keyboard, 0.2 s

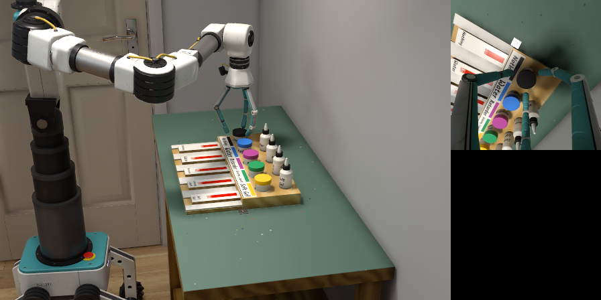R 37 769 1771, 0 100 0, 99 0 17, 63, tips 0 -38 199, 33 19 199, -33 19 199. Base. Camera 842, 0 43 90, 100 1 0

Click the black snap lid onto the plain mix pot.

> a14 r8 w14 z2
